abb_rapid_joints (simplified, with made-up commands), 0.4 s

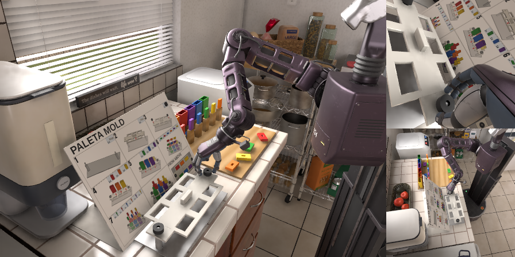R joints 112 20 -133 128 43 -60 117, 436 -17 78, 0 0 -100, 99 17 0, 32, tips 13 17 105, 20 62 106, 5 61 105, -8 34 55, -18 33 50. Torso joints 729. Base. Camera 473 739 643, 2 -88 -48, -100 -4 3
MoveAbsJ [112.2,19.8,-132.5,127.8,43.0,-60.1,117.4], v10, fine, tool0;
g_MoveTo 31.6;
Set_thumb [12.5,17.4,104.7];
Set_index [19.9,62.0,105.9];
Set_middle [4.9,61.2,105.3];
Set_ring [-8.3,33.7,55.3];
Set_little [-18.0,33.1,50.2];
Set_torso [728.7];
Set_base [0.0,0.0,0.0];

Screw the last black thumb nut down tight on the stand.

MoveAbsJ [109.8,21.6,-129.7,127.7,43.0,-62.3,115.1], v30, fine, tool0;
g_MoveTo 8.2;
Set_thumb [12.5,22.1,104.3];
Set_index [19.9,51.2,105.0];
Set_middle [4.9,53.9,105.3];
Set_ring [-8.4,33.8,54.9];
Set_little [-17.4,33.1,49.5];
